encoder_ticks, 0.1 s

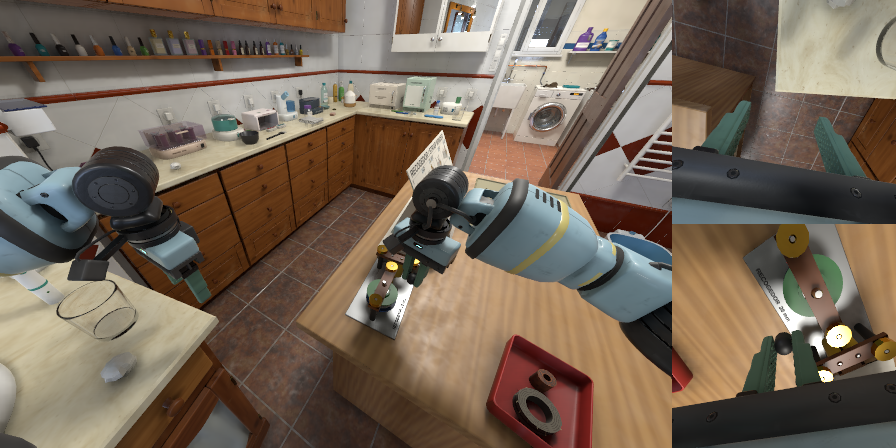R joints 109 23 -74 88 -100 101 100, 551 -103 102, 0 1 -100, 62 78 0, 18. L joints 113 67 -72 122 94 -102 34, 427 317 151, 1 0 -100, 36 93 0, 69. Torso joints 371. Base. Head 9 37. Camera 213 13 487, 79 12 -60, 15 -99 0
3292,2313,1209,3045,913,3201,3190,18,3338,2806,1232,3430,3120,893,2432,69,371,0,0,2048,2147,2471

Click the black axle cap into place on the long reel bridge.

3327,2252,1184,3009,935,3192,3224,8,3338,2805,1232,3431,3121,892,2433,69,371,0,0,2048,2147,2471
